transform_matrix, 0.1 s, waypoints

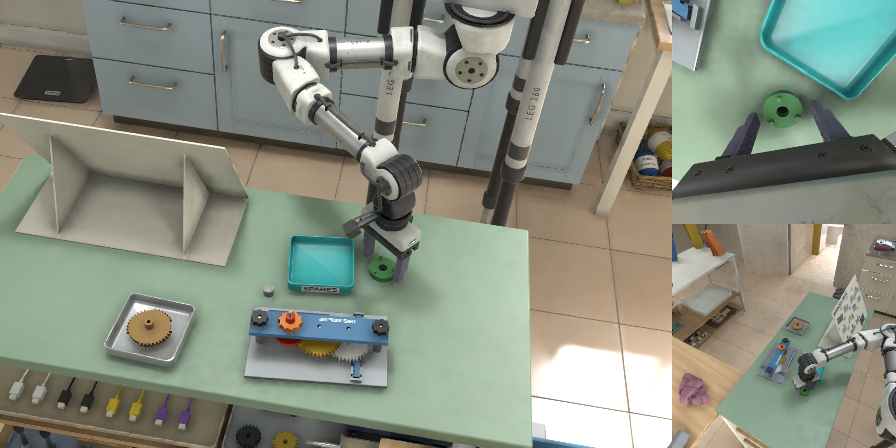R 569 -83 884, -1 -1 -100, -58 -81 1, 72. Base. Camera 1568 -23 2008, -69 -11 -72, -22 97 6
matrix: 0.814 -0.581 -0.006 0.569 -0.581 -0.814 -0.010 -0.083 0.001 0.012 -1.000 0.884; gripper: 0.072
base: 0.000 0.000 0.000

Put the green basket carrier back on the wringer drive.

matrix: 0.808 -0.589 -0.006 0.569 -0.589 -0.808 -0.010 -0.083 0.001 0.012 -1.000 0.871
